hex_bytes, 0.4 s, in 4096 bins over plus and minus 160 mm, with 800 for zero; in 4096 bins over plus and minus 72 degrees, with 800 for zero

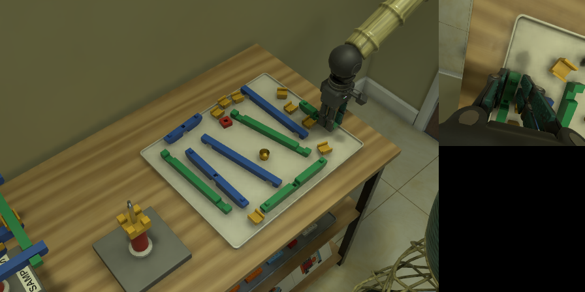R 330 1106 1001, 0 100 0, -75 0 -66, 30. Base. Camera 1147, 0 78 63, 100 0 0

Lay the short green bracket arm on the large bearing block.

805802800800800800E83800800800
